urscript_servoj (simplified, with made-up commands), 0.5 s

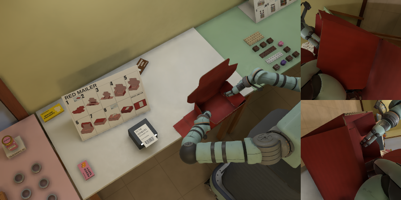R joints 15 28 -31 108 60 -66 -40, 424 -91 820, 47 -1 -88, 6 100 2, 38, tips 13 18 104, 17 70 105, 3 67 105. L joints 58 58 -95 106 9 -15 21, 429 141 800, 54 -2 -84, 3 100 -1, 0, tips 13 -33 104, 18 -41 105, 4 -44 104. Torso joints 297. Base. Camera 6 855 2404, 38 -31 -87, -66 -76 -1
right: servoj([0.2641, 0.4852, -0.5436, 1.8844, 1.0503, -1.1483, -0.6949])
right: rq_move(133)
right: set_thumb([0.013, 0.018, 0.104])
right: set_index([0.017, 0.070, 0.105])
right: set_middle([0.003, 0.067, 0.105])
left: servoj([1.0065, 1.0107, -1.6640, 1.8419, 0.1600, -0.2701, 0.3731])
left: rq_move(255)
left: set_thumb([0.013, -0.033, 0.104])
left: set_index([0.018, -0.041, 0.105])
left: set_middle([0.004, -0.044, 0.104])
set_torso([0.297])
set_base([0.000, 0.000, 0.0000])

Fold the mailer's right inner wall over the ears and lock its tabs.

right: servoj([0.2265, 0.5196, -0.5127, 1.8418, 1.1755, -0.9915, -0.8524])
right: rq_move(181)
right: set_index([0.017, 0.066, 0.105])
right: set_middle([0.003, 0.065, 0.105])
left: servoj([0.9884, 1.0043, -1.6481, 1.8324, 0.1464, -0.2765, 0.3728])
left: set_thumb([0.020, -0.064, 0.086])
left: set_index([0.016, -0.021, 0.093])
left: set_middle([0.005, -0.034, 0.099])
set_base([0.000, 0.000, -0.0003])
